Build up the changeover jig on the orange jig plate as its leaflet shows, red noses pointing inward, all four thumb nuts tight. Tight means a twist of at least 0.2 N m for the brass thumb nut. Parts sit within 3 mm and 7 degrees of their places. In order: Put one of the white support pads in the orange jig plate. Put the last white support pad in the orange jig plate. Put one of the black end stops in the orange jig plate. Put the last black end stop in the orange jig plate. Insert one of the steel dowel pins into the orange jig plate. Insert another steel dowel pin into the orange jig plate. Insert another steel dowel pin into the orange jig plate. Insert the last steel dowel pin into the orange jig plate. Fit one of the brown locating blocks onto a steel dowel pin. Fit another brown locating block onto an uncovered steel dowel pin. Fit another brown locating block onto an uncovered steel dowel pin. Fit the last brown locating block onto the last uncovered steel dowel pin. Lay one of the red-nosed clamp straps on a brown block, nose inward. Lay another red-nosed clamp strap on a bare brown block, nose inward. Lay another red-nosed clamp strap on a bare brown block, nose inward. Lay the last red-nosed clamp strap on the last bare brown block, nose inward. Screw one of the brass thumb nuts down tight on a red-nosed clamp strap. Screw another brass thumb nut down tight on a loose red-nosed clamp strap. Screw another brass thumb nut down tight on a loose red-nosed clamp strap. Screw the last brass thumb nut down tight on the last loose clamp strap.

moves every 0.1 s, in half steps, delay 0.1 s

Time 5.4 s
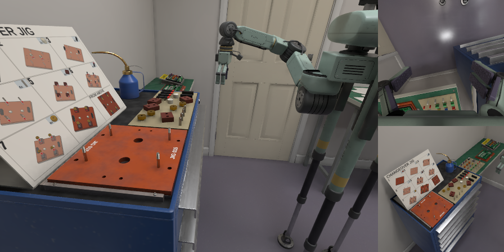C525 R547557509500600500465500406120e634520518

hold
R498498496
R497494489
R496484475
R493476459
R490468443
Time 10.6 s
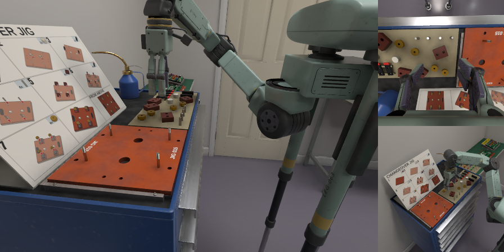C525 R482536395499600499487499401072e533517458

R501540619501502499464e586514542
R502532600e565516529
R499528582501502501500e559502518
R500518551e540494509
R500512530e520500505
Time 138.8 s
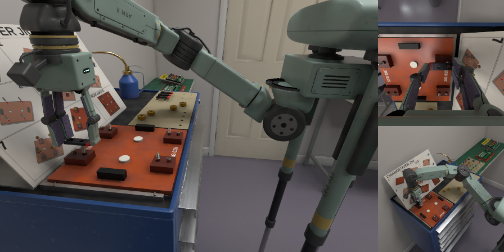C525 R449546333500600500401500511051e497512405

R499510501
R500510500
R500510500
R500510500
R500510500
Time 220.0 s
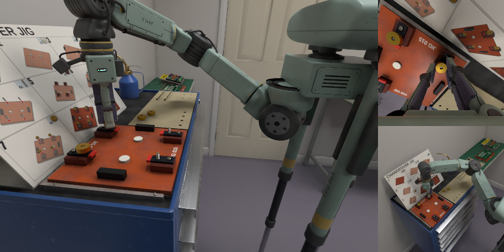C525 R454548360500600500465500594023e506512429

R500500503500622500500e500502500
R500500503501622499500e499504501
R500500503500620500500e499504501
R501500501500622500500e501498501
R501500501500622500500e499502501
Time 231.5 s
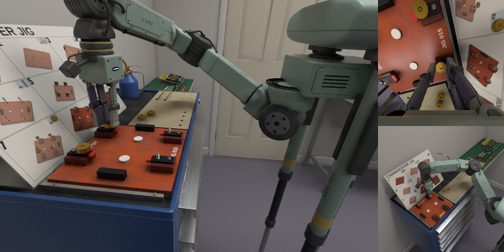C525 R454548360500600500421500561023e506513429

R500500500500620500500e500502500
R500500500500620500500e500500500
R500500500500622500500e499502501
R500500500500622500500e503496500
R500500500500620500500e503496500
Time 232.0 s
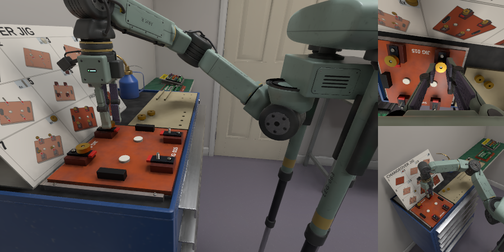C525 R454548360500600500520500598023e506513429

R500500500500622500500e499502501
R500500500500622500500e500498500
R500500500500622500500e497504500
R500500500500622500500e504494498
R500500500500612500500
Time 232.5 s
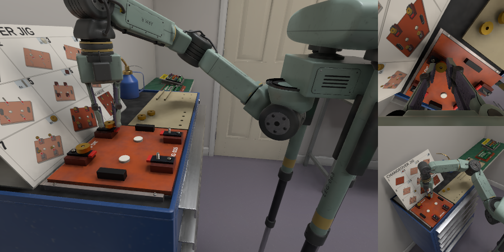C525 R454548360500600500597500525023e507512429

R500500500500574500500
R500500500500528500500
hold
hold
R500500500500500500510
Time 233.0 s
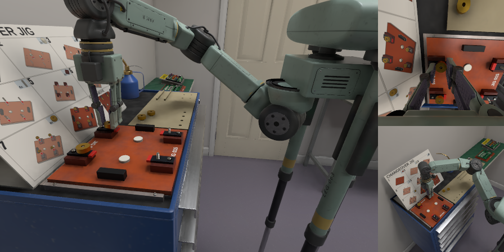C525 R454548360500600500600500492023e509509429

R500500500500490500509
R500500500500448500500
R500500500500404500500e478536504
R500500500500382500500
R500502500500380500500
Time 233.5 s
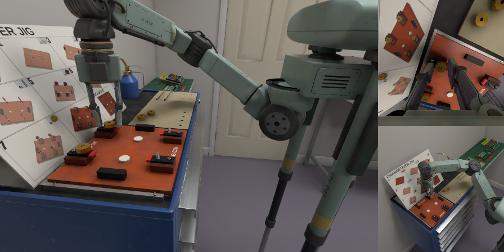C525 R454548360500600500592500538032e506513429

R500500500500378500500
R500500500500380500500
R500500500500378500500e489518498
R500500500500378500500e494510498
R500500500500378500500e501496499
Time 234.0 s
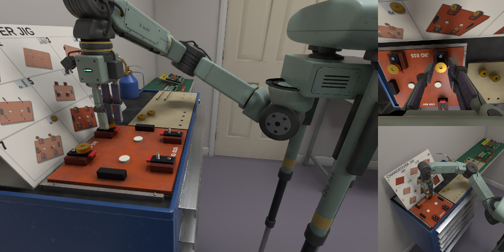C525 R454548360500600500494500600032e501521429

R500502500500380500500
R500500500499380501500e499502501
R499500499500378500500e501498501
R500498500500376500500e503494500
R501500499500378500500e501496499
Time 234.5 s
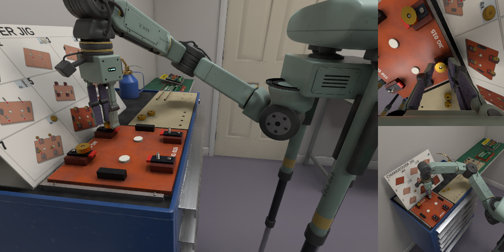C525 R453548360500600500413500549032e501521429

R500502500500378500500e501500501
R500500500500380500500e500500500
R500500500500380500500e497508500
R500500500500378500500e500500500
R500500500500378500500e500502500
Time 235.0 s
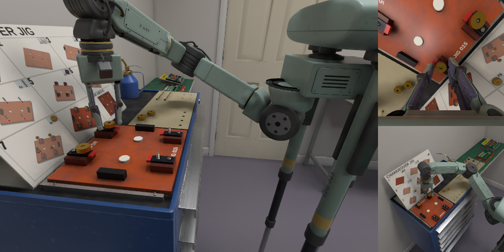C525 R454548360500600500418500442032e501522429

R500498500500376500500e503494500
R500500500500378500500e500500500
R500500500500378500500e501496501
R500502500500378500500
R500500500500386500482
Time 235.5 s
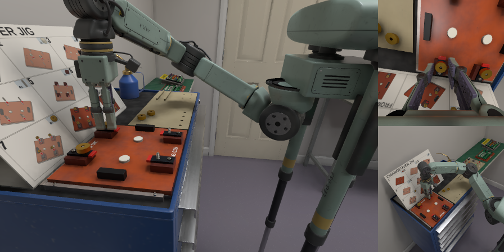C525 R454548360500600500529500404032e501522429

R500502500500430500500e493516499
R500502500500474500500
R500500500
hold
hold
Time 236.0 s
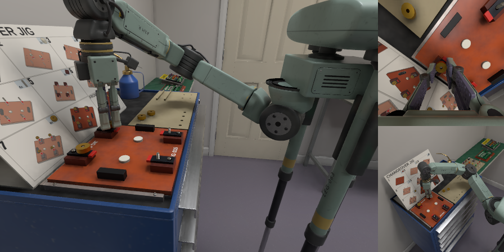C525 R453549360500600500557500418023e500524429

R500500500500510500500
R500500500500550500500
R500500500500594500500
R500500500500618500500
R501500499500620500500
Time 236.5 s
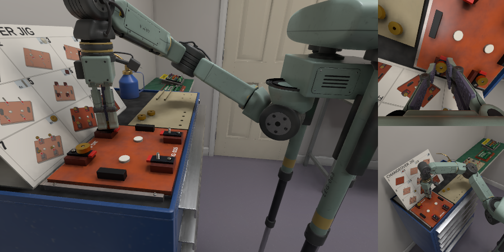C525 R453549360500600500514500401023e501522429

R501500499500622500500e523458499
R500500500500622500500
R500500500500620500500e511478497
R500500500500622500500e506490500
R499500499500624500500e499502499
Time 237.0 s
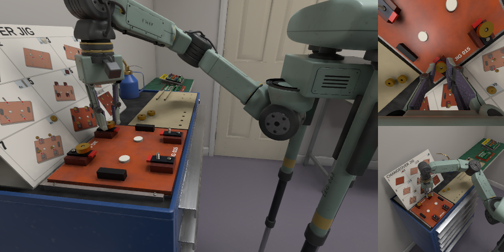C525 R454549360500600500417500444023e506513429

R499500499500624500500e499502499
R499500499500622500500e499502499
R499500499500620500500e503496500
R499500499500622500500e500498500
R499498499500620500500e497502500
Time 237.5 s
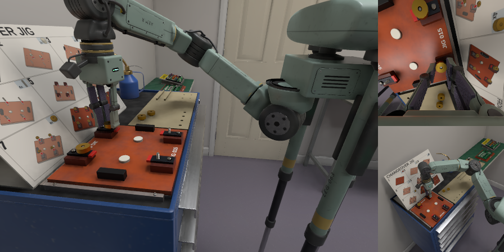C525 R454549360500600500414500551023e507513429

R499498499500622500500e500500500
R499498499500620500500e499504499
R499498499500624500500e501498499
R500498500500622500500e500500500
R500498500500622500500e499502501
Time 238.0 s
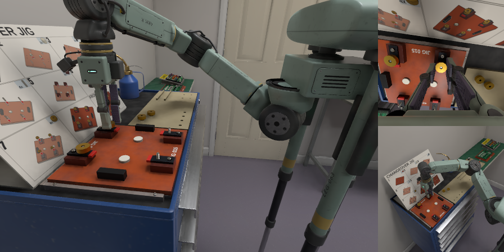C525 R454549360500600500520500598023e506513429

R500498500500622500500e500500500
R500498500500622500500e499504501
R500498500500620500500e501496499
R500498500500622500500e501496499
R500498500500612500500e501496499
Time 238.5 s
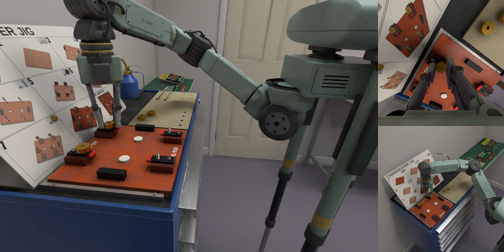C525 R454549360500600500594500535023e506513429

R500498500500572500500
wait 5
R500496500
hold
hold
R500496500500500500510
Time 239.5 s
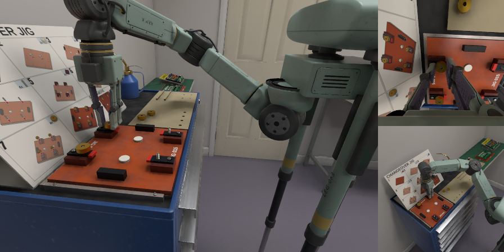C525 R453549360500600500600500493023e507512429

R500496500500492500509
R500496500500450500500
R500500500500404500500
R500502500500384500500
R500502500500378500500
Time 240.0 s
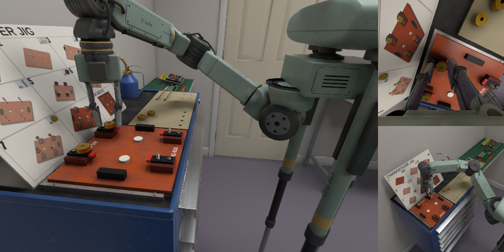C525 R453548360500600499592500539032e505515429

R500500500501380501500e477538496
R500500500501380501500e487522496
R500502500500378500500e494508498
R500500500500376500500e501496499
R500500500500378500500e500498500
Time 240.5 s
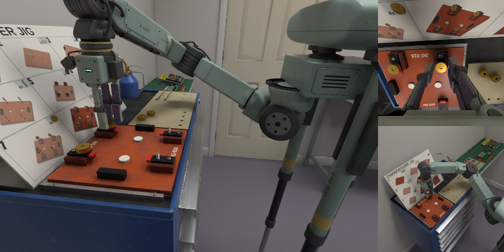C525 R453548360500600500506500600032e501522429

R500500500500378500500e501496499
R500500500500380500500e500500500
R500500500500380500500e497506500
R500500500500380500500e500500500
R500500500500380500500e500500500
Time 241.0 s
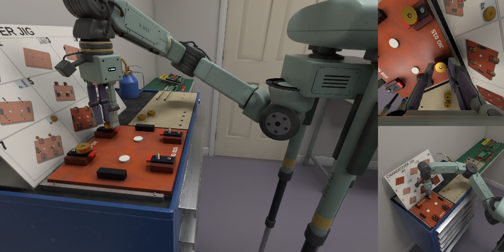C525 R453548360500600500412500548032e501522429

R500500500500380500500e503494500
R501500499500378500500e500500500
R500500500500376500500e501498501
R500500500500378500500
R500500500500378500500e501500501
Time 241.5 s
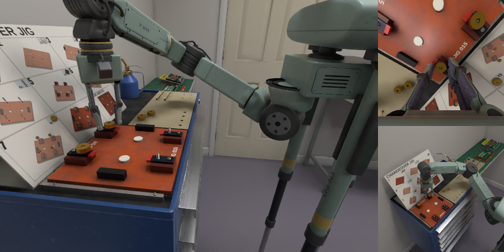C525 R453548360500600500418500442032e501521429

R500500500500378500500e500502500
R500498500500378500500e506494502
R500500500500380500500
R500500500500378500500e501498501
R500502500500388500482e501498501
